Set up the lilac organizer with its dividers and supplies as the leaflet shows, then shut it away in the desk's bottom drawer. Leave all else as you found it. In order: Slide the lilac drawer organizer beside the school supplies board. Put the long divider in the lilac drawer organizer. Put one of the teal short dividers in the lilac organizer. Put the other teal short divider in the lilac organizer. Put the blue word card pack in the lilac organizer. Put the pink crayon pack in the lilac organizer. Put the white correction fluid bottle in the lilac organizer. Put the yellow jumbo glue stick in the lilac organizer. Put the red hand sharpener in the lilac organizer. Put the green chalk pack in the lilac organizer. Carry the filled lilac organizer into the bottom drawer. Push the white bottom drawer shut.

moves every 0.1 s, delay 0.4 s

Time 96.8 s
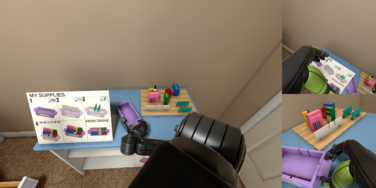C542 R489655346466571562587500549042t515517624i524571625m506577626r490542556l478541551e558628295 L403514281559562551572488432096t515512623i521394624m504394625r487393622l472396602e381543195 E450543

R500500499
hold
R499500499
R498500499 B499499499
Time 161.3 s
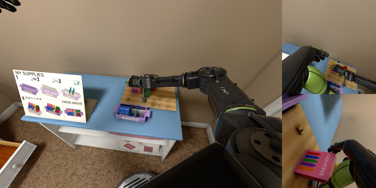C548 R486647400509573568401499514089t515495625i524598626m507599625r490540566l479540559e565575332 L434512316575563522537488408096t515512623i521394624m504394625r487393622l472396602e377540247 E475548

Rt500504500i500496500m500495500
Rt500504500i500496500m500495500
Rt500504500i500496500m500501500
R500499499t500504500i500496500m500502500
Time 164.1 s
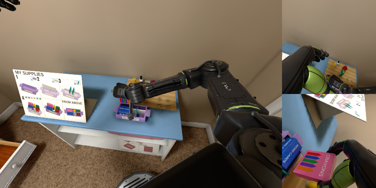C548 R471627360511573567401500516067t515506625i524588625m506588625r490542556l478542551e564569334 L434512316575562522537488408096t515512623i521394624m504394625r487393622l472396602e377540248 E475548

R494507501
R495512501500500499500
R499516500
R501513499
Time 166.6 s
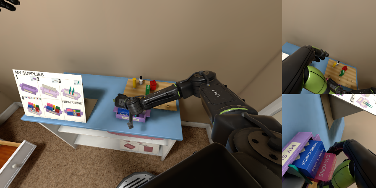C548 R470646359512573567401501516068t515505624i524588625m506588625r489542556l478542551e559580332 L434512316575562522537488408096t515512623i521394624m504394625r487393622l472396602e377540248 E475548

R514477524491513514500t500498500m500502500r500498507l501498506e519488498
R516479529489515517500r500500504l501500503
R516479529488516517500r500500504l500500503
R517481528488516517500l500500502
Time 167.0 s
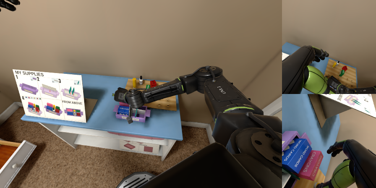C548 R471635362511576564402497520081t515499625i524594626m507595625r490542558l478541553e562575333 L434512316575562522537488408096t515512623i521394624m504394625r487393622l472396602e377540248 E475548

R516482528489516517500r500500502
R517486528489516517500r500500502
R517490528489516517500l501500501
R517494528489516517500r500499501
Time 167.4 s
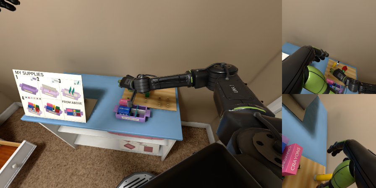C548 R477628372506586550411482541083t515498624i524595625m507596625r490541563l478540557e571571332 L434512316575562522537488408096t515512623i521394624m504394625r487393622l472396602e377540248 E475548

R517496528489516517500
R518498528489515517500l500499501
R518498528489515517500e503501498
R517499527489516517500e501501499
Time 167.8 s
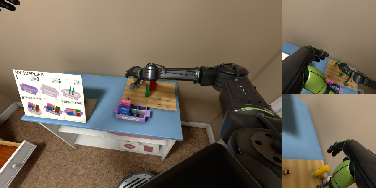C548 R484622386491594532433470568083t515498625i524595625m507596625r490541565l478540559e577570329 L434512316575562522537488408096t515512623i521394624m504394625r487393622l472396602e377540248 E475548

R516499527489516517500e499501500
R517499527489516517500
R517498527490516517500
R517500526489516517500
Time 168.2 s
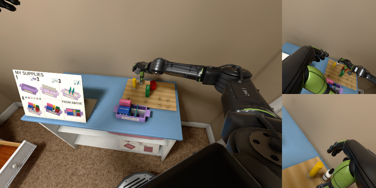C548 R491622398472594519459470586083t515498625i524595625m507596625r490540566l478539560e579571328 L434512316575563522537488408096t515512623i521394624m504394625r487393622l472396602e377540247 E475548

R517500526489516517500
R516499525490515516500
R514499522491513514500
R511499516493510511500
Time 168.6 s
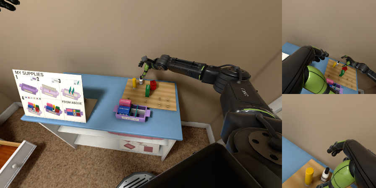C548 R496622409455588513484478596083t515498625i524595625m507596625r490540566l478539560e579572328 L434511316575563522537488408096t515512623i521394624m504394625r487393622l472396602e377540247 E475548

R507499510495507507500
R503499505498504503500
hold
R500498498500500500500
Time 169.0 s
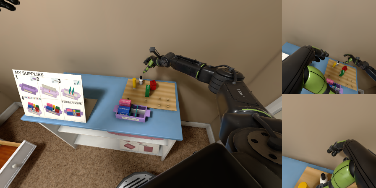C548 R503622421436576511512496599083t515498625i524595625m507596625r490540566l478539560e575574329 L434511316575563522537488408096t515512623i521394624m504394625r487393622l472396602e377540247 E475548

R500498498
hold
hold
hold
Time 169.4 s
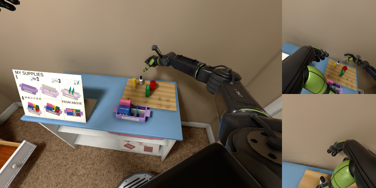C548 R504622424433573512517500599083t515498625i524595625m507596625r490540566l478539560e574575329 L434511316575563522537488408096t515512623i521394624m504394625r487393622l472396602e377540247 E475548

hold
R499498498
R499498497
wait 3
R498506499t500511500i500488500m500488500
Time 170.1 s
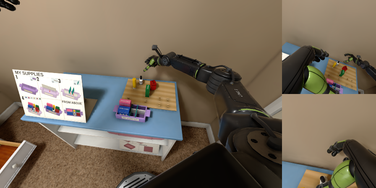C548 R504622424433573511516500599083t515498625i524595625m507596625r490540566l478539560e574575329 L434511316575563522537488408096t515512623i521394624m504394625r487393622l472396602e377540247 E475548

R496514499
R494523500t500511500i500489500m500488500
R493529500t500510500i500489500m500488500
R492532500t500510500i500489500m500489500e479514502
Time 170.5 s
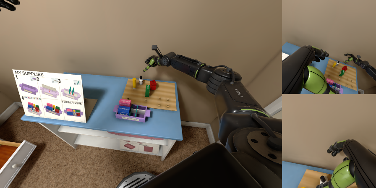C548 R504622423433573511516500599082t515498625i524595626m507595625r490540566l478539560e574575329 L434511316575563522537488408096t515512623i521394624m504394625r487393622l472396602e377540247 E475548

R492532501501500499500t500510500i500495500m500494500
R492529501t500499500i499498500
R492527500t500504499i499495499m500496499r500500499l501501499
R493520500t500503500i500497500m500498500r501500500l501500500
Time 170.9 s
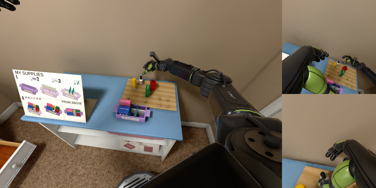C548 R502632424433573511516500599055t515511625i524581626m506580626r490540566l478539560e569580330 L434511316575563522537488408096t515512623i521394624m504394625r487393622l472396602e377540247 E475548

R493514499t500507499i500497499m500497499l500500499
R496506499t500502500i500501500m500501500r500500501l500500501
Ri500501500l500501500
Rl501500500
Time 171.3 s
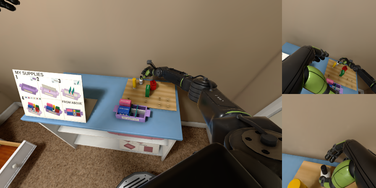C548 R498647425433574511516499599039t515518624i523572625m506572625r490540565l479539559e559586329 L434512316575563522537488408096t515512623i521394624m504394625r487393622l472396602e377540247 E475548

hold
hold
hold
Rt500504500i500496500m500496500
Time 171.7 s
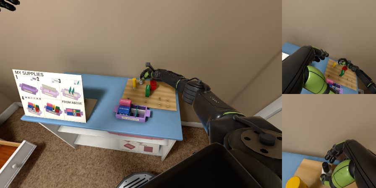C548 R496650425433574511516499599035t515522624i523572625m506572625r490540566l479539560e554589329 L434512316575563522537488408096t515512623i521394624m504394625r487393622l472396602e377540247 E475548

hold
Rt500504500i500496500m500496500
Rt500504500i500496500m500496500
Ri500496500m500496500
Rt500504500i500496500m500496500
Rt500504500i500495500m500496500
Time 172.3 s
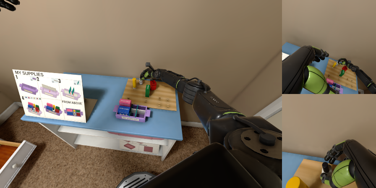C548 R496649425433574511516499599029t515525624i524569625m506569625r490540566l479539560e554589329 L434512316575563522537488408096t515512623i521394624m504394625r487393622l472396602e377540247 E475548

Rt500504500i500496500m500496500
Rt500504500i500495500m500495500
Rt500504500i500495500m500495500
Rt499502500i500495500m500495500
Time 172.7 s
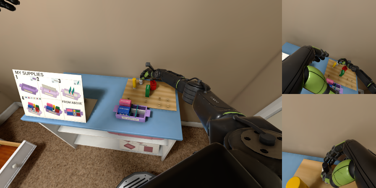C548 R496649425433574511516499599021t515529624i524565625m506565625r490540566l479539560e554589329 L434512316575563522537488408096t515512623i521394624m504394625r487393622l472396602e377540247 E475548

Rt500499500i500500499m500495500
Rt500504499i499498499m500499499
Rt501510497i499496498m500498498r500500498l500500499
Rt501516495i499493498m499496497r500500497l500500497
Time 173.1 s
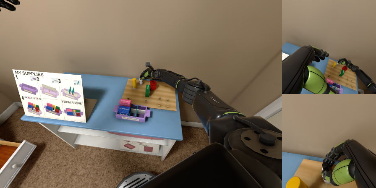C548 R496649425433574511516499599012t515532625i524559626m506559625r490540566l479539560e554589329 L434511316575563522537488408096t515512623i521394624m504394625r487393622l472396602e377540247 E475548

Rt501516495i499492498m499494498
R500493498t501514496r500500497l501500497
R500486498r500500497
R499480494i498491497m500494497l501501498
